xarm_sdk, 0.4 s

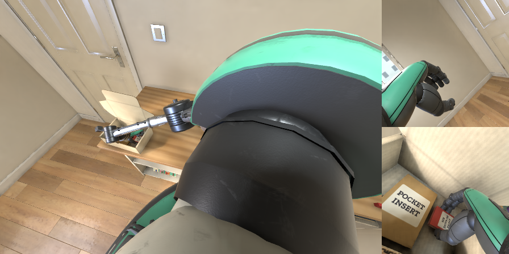R 529 -249 818, 0 -3 -100, 26 -97 3, 40, tips 15 16 124, 23 70 126, 7 70 125, -10 43 56, -22 42 51. L 518 256 1017, 63 -10 -77, -76 12 -64, 34, tips 15 -22 124, 21 -71 125, 4 -72 125, -12 -72 122, -27 -74 109. Base. Head -58 52. Camera 44 -64 1459, 32 -52 -79, -85 -53 1
right.set_servo_cartesian([529.4, -248.6, 818.5, 178.5, 0.5, 14.9])
right.set_gripper_position(350)
right.move_thumb(14.9, 15.7, 124.4)
right.move_index(23.5, 70.2, 125.7)
right.move_middle(6.7, 70.3, 125.3)
right.move_ring(-10.2, 43.0, 55.9)
right.move_little(-22.0, 42.0, 50.5)
left.set_servo_cartesian([517.9, 255.9, 1016.9, -140.0, 0.0, -99.0])
left.set_gripper_position(302)
left.move_thumb(14.7, -22.4, 124.1)
left.move_index(20.8, -71.2, 125.2)
left.move_middle(3.8, -71.6, 124.8)
left.move_ring(-12.5, -71.8, 121.5)
left.move_little(-27.4, -73.9, 108.9)
base.move(0.0, 0.0, 0.0)
head.move(-58.0, 52.0)

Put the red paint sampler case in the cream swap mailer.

right.set_servo_cartesian([529.2, -248.5, 818.3, 178.5, 0.4, 14.9])
right.set_gripper_position(424)
right.move_thumb(14.8, 10.1, 124.4)
right.move_index(23.5, 76.4, 125.7)
right.move_middle(6.6, 76.5, 125.5)
right.move_ring(-10.6, 42.5, 55.8)
right.move_little(-21.6, 42.0, 50.4)
left.set_servo_cartesian([517.8, 255.8, 1016.8, -140.0, 0.0, -99.0])
left.set_gripper_position(304)
left.move_thumb(13.8, -22.3, 124.1)
left.move_little(-28.0, -73.8, 108.9)
base.move(0.0, 0.1, 0.0)
